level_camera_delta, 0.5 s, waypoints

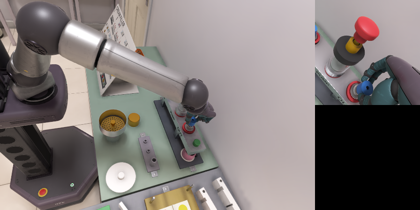R 233 510 386, -1 100 0, 82 1 58, 22, tips 15 27 124, 24 63 125, 6 66 125, -10 42 56, -22 42 51. Base. Camera 1476, 15 75 64, 98 -19 0

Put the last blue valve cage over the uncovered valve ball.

R504524501500499499502t500498500i500502500m500502500r500499500l500500500 B500500500
